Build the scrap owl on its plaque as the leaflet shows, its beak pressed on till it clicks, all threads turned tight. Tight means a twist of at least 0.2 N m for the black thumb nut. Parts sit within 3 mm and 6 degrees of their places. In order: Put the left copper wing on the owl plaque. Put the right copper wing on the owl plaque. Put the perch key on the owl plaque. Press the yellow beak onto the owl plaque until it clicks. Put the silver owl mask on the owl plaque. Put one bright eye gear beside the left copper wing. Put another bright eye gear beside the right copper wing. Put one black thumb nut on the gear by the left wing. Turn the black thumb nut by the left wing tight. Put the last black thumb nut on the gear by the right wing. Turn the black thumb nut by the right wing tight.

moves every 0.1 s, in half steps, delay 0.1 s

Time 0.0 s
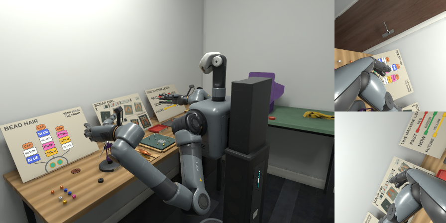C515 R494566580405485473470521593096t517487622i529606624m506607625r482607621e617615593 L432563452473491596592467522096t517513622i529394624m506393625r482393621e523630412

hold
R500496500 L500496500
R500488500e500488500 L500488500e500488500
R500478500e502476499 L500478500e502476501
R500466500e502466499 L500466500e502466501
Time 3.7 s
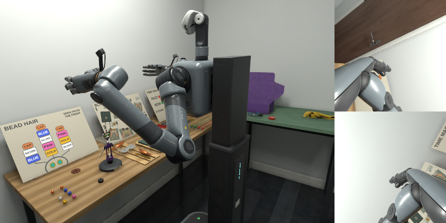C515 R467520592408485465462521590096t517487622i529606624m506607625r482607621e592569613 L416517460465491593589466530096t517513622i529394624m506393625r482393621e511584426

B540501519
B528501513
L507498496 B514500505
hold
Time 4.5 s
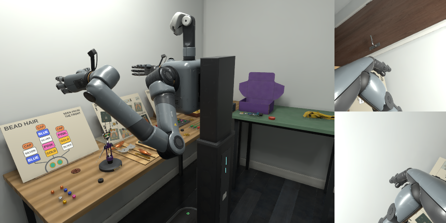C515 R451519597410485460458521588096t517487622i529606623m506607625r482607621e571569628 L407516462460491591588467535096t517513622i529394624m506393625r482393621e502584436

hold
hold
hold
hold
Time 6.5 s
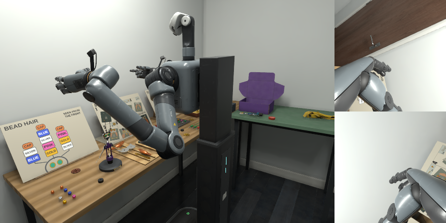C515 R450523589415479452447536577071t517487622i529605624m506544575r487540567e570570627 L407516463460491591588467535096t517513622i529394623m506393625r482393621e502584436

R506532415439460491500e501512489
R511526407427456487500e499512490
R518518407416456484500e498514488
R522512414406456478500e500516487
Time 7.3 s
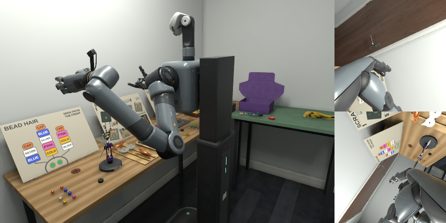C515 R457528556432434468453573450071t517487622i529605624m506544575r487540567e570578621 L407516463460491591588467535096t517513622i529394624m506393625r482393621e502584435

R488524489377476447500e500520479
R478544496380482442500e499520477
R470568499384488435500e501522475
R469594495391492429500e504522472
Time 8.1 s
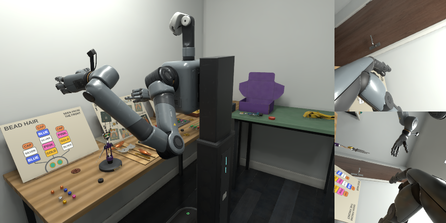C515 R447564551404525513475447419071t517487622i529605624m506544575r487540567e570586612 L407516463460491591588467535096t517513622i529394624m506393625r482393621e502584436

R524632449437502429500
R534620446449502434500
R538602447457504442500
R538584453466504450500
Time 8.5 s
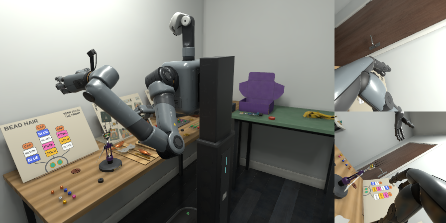C515 R453594539430571491443437448071t517487622i529605624m506544575r487540567e571588607 L407516463460491591588467535096t517513622i529394624m506393625r482393621e502584436

R536564460476502461500
R529546470485500471500
R518526482490500482500
R506510494
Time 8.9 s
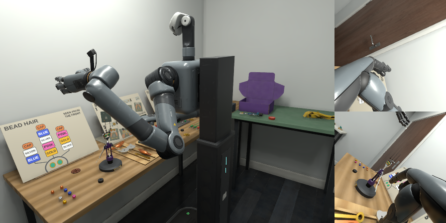C515 R461608530451585479426447459071t517487622i529605624m506544575r487540567e572590604 L407516463460491591588467535096t517513622i529394624m506393625r482393621e502584436

hold
hold
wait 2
R500512500503500491500t500504501i499491501
R498524501507500481500t500510502i499485502
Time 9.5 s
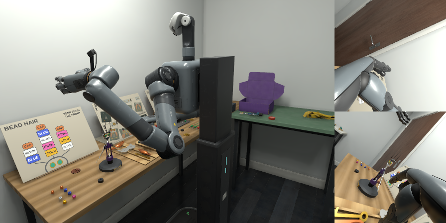C515 R461609530452585478425447459071t517487622i529605624m506544575r487540567e572590604 L407516463460491591588467535096t517513622i529394624m506393625r482393621e502584436

R496528499508500479500t500511502i499484498e453492523
R496526499508500479500t500511501i499487492e454492520
R498520501507500483500t500510496i499488486
R500516500505500488500t500510492i499489487
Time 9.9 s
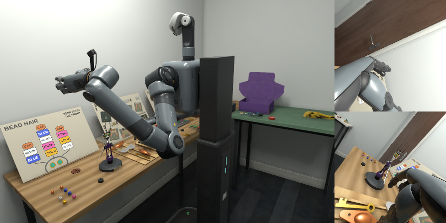C515 R461615530466592483418462457050t517498624i527586622m506544575r487540567e564589608 L407516463460491591588466535096t517513622i529394623m506393625r482393621e502584436

R500514500503500489500t500511487i500497493
R499512498503500489500t500511487i500497497
R498512499503500491500t500506498m500500499r500500499
R498512501504500493500t500509502i499489496m500500497r500500498
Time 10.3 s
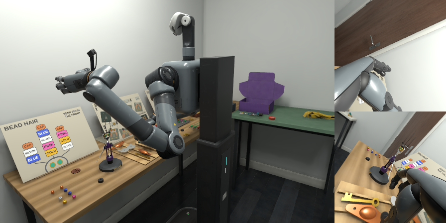C515 R461618530474596485415471456032t517512612i527578610m506544575r487540567e559589609 L407516463460491591588467535096t517513622i529394624m506393625r482393621e502584436

R498512501504500493500t500501497i500498499m500500499r500501500
R500512500503500491500m500500501
R500512500503500491500r500500501
R498512501502500491500t500499499
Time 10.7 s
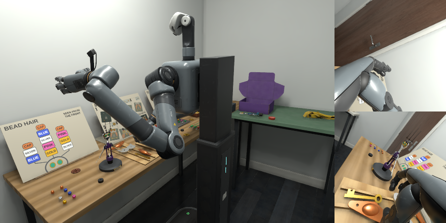C515 R461621530481597488414477455024t517518610i526573608m506544574r487541566e555588609 L407516463460491591588467535096t517513622i529394624m506393625r482393621e502584436

R498512501502500493500t500501500
R498512501504500493500t500501500
R500514500
R502516499
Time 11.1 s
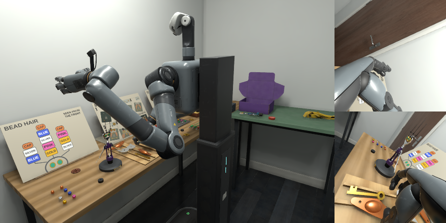C515 R461624530487599490412484454025t518517608i527575608m506544575r487540567e552588609 L407516463460491591588467535096t517513622i529394624m506393625r482393621e502584436

R502518499
R500516500
R500508500
hold
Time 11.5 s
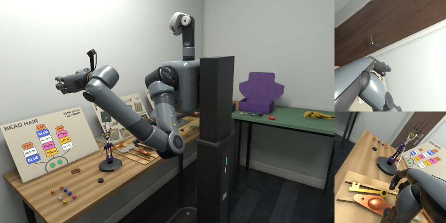C515 R461628530487599491412485454025t518517608i527575608m506544575r487540567e553589608 L407516463460491591588467535096t517513622i529394624m506393625r482393621e502584436

hold
R502504499
R502508499500498500500
R502510499
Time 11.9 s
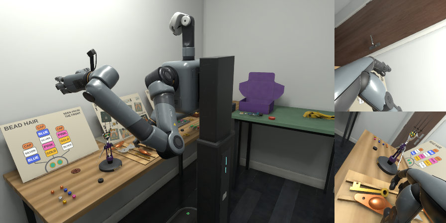C515 R461629530487599490412484454025t518517608i527575608m506544575r487540567e553589608 L407516463460491591588467535096t517513622i529394624m506393625r482393621e502584436

R502510499
R504510499501500498500
R504510499
R502510499500498500500
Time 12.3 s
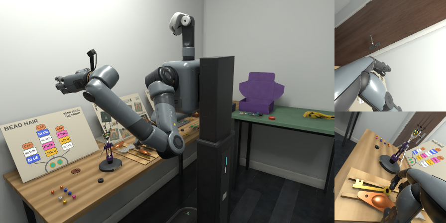C515 R462631530488599491413486453025t518517608i527575608m506544575r487540567e553589607 L407516463460491591588467535096t517513622i529394624m506393625r482393621e502584436

R502510499500498500500
R502512499
R499512498
R499510498
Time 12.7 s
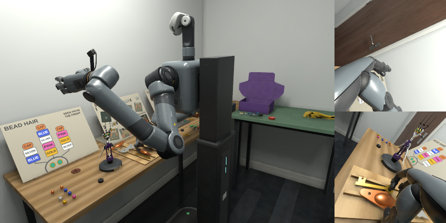C515 R462633529489599491413486453025t518517608i527575608m506544575r487540567e554589607 L407516463460491591588467535096t517513622i529394623m506393625r482393621e502584436

R501510498
R502512499
R500510500
R499508498
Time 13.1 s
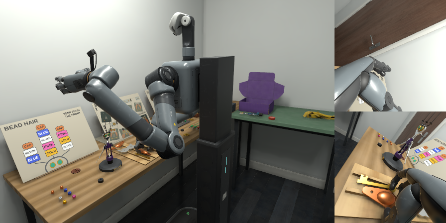C515 R462636529489599491413486453025t518517608i527575608m506544575r487540567e554590606 L407516463460491591588467535096t517513622i529394623m506393625r482393621e502584436

R499506498
R500504500
R500504500
R500506500
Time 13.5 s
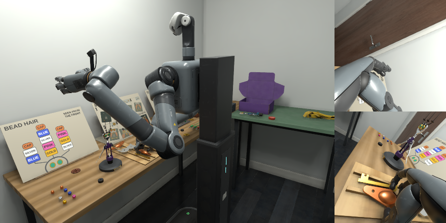C515 R462637529489599491413486453025t518517608i527575608m506544575r487540567e554590606 L407516463460491591588466535096t517513622i529394624m506393625r482393621e502584436

R500506500
R500500500i500501501
hold
hold
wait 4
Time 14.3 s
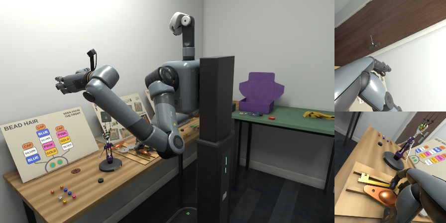C515 R462637529488599491413485453025t517517608i527575609m506544575r487540567e554590606 L407516463460491591588467535096t517513622i529394624m506393625r482393621e502584436

Rt500503500i500498501
Rt500509500i499492500
Rt500505500i500499500
Rt500504499i500496498m500500498r500500499
Rt501505498i500495497m500500497r500500497
R500500500t501506498i500492497
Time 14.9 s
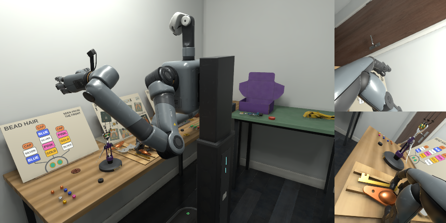C515 R462637529489599491413486453020t517522608i526572609m506544575r487540567e554590606 L407516463460491591588467535096t517513622i529394624m506393625r482393621e502584436

Rt501507498m500500497r500500497
Rt501508498i500492498m500500497r500500497
Rm500500497r500500497
Rt501509498i499492498m500500497r500500497
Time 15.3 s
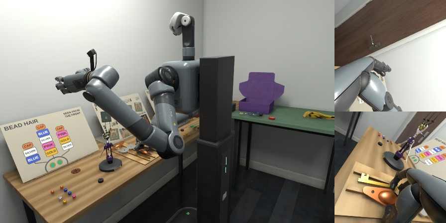C515 R462637529489599491413486453018t517523607i526570608m506544571r487540563e554590606 L407516463460491591588467535096t517513622i529394623m506393625r482393621e502584436

Rt501507498i500494498m500500497r500500497
R500496500t500506499i499495499m500500497
R500480500t501507498m500500497r500501497
R501458502t500508498i499495499m500500497
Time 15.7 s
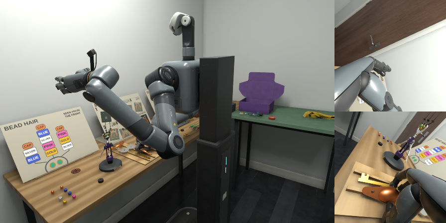C515 R462637529489599491413486453009t518528607i525563607m506544567r487540559e554590606 L407516463460491591588467535096t517513622i529394624m506393625r482393621e502584436

R502434508505504496500t501508498i500495499m500500497
R506422521512510492500t500503500i500498500r500501499
R516428547516514491500t499493502i500506503m500499510r500499509
R526446573518514490500
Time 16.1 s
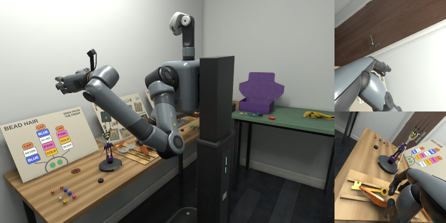C515 R463624531491599495411490455000t518536605i525558606m506545564r487541557e552589608 L407516463460491591588467535096t517513622i529394624m506393625r482393621e502584436

R526472572517512493500t499493502
R513492538r500500503
hold
hold
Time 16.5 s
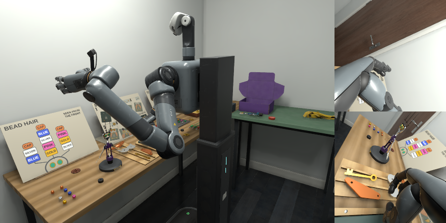C515 R468617544495600506407498462009t517529607i526564609m506543574r487540566e555585613 L407516463460491591588467535096t517513622i529394623m506393625r482393621e502584436

R499500498500500500500
B494500500
B481500500
B465500499
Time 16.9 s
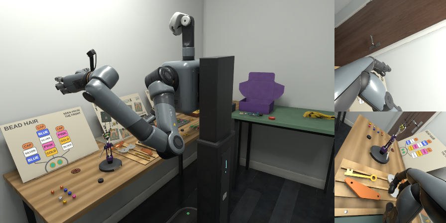C515 R468617544496600506408498462009t517528607i526564609m506543575r487540566e555585613 L407517462460491591587466535096t517513622i529394623m506393625r482393621e503584435

B454500498
R508496493 B449500498
B452500499
B462500499
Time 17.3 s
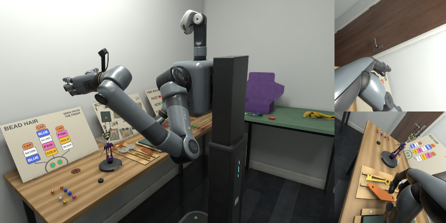C515 R483617531495600506408498462009t517528607i526564609m506543575r487540566e570585601 L422516450460491591588467535096t517513622i529394623m506393625r482393621e517584423

B477500499
hold
hold
hold
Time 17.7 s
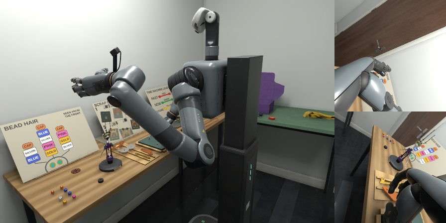C515 R492617525495600506407498462009t517528607i526564609m506543575r487540566e579585594 L431516443461491591588467534096t517513622i529394624m506393625r482393621e526584416

hold
hold
hold
hold
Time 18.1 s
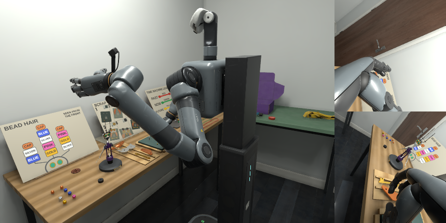C515 R491617525496600506407498462009t517528607i526564609m506543575r487540566e579585594 L430516444461491591588467534096t517513622i529394624m506393625r482393621e525584417

hold
hold
hold
Rt500500501i500501502
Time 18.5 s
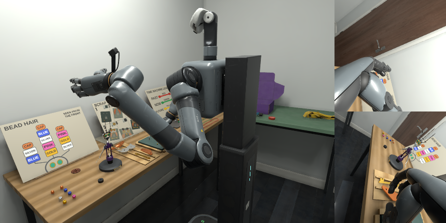C515 R491617525496600506407498462009t517528607i526564609m506543575r487540566e578585594 L430517444460491591588466535096t517513622i529394624m506393625r482393621e525584417

Rt500496506i500507509
Rt499482514i501521516
Rt500471515i503534513
Rt500466509i503532506
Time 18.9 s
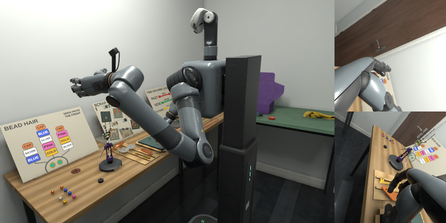C515 R491617525496600506407498462018t517524614i526572618m506543575r487540566e578585594 L430516444460491591588467535096t517513622i529394624m506393625r482393621e525584417

Rt501478503i502518500
Rt501487498
Rt500494498i500502499
hold
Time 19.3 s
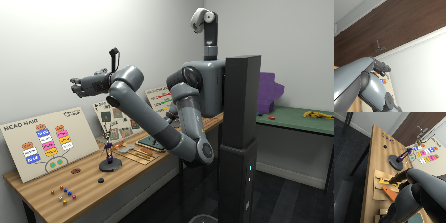C515 R491617525496600506407498462065t517491623i529603624m506543575r487540566e578585594 L430516444460491591588467535096t517513622i529394623m506393625r482393621e525584417

hold
hold
R496502499502500501500t500512502i499490502
R493502496507502504500t500518502i498484502
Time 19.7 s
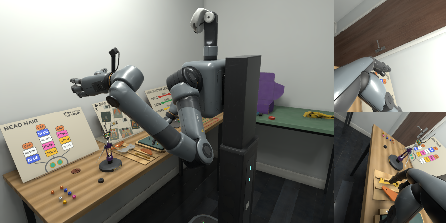C515 R491617525496600506407498462070t517488622i529605623m506543575r487540566e578585594 L430516444460491591588467535096t517513622i529394623m506393625r482393621e525584417

R488504493512502507500t500517501i498484501
R483506493515502508500t500513500i499489500
R483508491517502507500t500512500i499490500
R481506491519502509500t500515500i499489500
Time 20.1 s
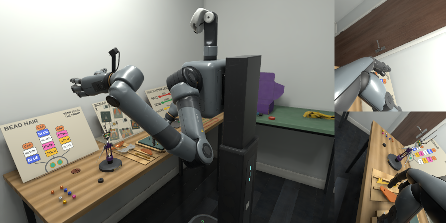C515 R488618524491599514407497463043t517506623i527588625m506543575r487540566e575587592 L430516444460491591588467535096t517513622i529394624m506393625r482393621e525584417

R481506491519504509500t500507500i499489500
R481508491517504509500i499493500
R481508491517502509500t500500501i500494500
R479508492519502509500t500501500
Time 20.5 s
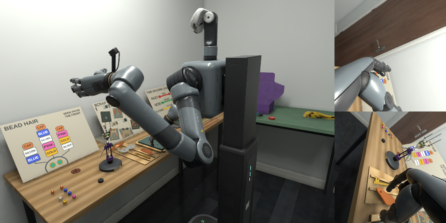C515 R484620523486595528406496465026t517517623i526575625m506543575r487540566e569589587 L430516444460491591588466535096t517513622i529394624m506393625r482393621e525583417

R479510494519502509500t500503500
R481510493520502511500t500501500
R481510493520504511500t500504499i499495499
R481512493517504509500t500502500i500499500
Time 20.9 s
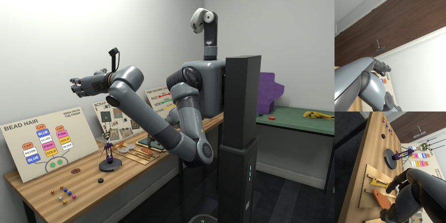C515 R479621522480588542406495466023t517518624i526572625m506543575r487540566e563590583 L430516444460491591588466535096t517513622i529394623m506393625r482393621e525583417

R482512495517502507500t500503500
R482514495515502508500t500501500i500502500
R485514498510502505500
R490514503i500501500
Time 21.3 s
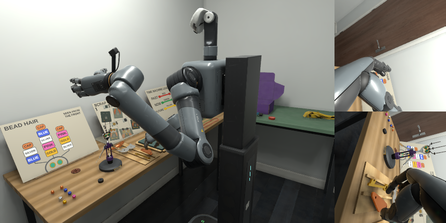C515 R474624521476581554405493468020t517521624i526571625m506543575r487540566e558590578 L430516444460491591588466535096t517513622i529394624m506393625r482393621e525583417

R493512504
R497508505
hold
hold
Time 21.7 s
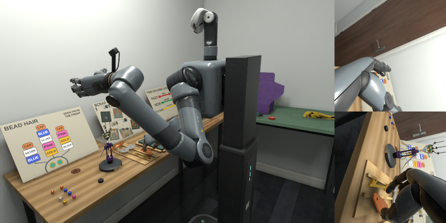C515 R473626521476579556405493468020t517521623i526572625m506543575r487540566e557590577 L430516444460491591588467535096t517513622i529394624m506393625r482393621e525583417

R500500500
hold
R500502500t500502500i500498500
R499510498497498505500t500504500i500496499
R501516498494496508500t500502500i500498500e506496513
R502518499495498506500t500503500i500496500
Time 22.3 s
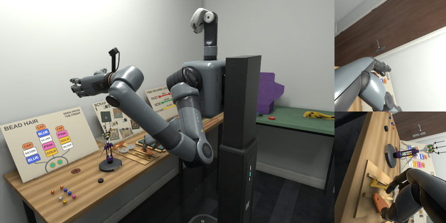C515 R473628521474580555406492468018t517523623i526570625m506543575r487540566e558590578 L430516444460491591588466535096t517513622i529394624m506393625r482393621e525584417

R500518500t500499500i500501500
R500516500i500501500
R500512500
R500508500
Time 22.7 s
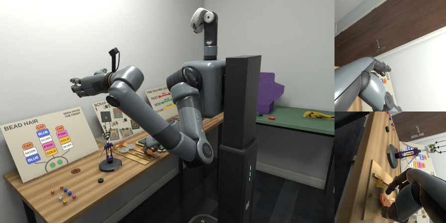C515 R473631521472580553406489467016t517524623i526569625m506543575r487540566e559590579 L430516444460491591588467535096t517513622i529394624m506393625r482393621e525583417

R500506500
R500504500
hold
hold
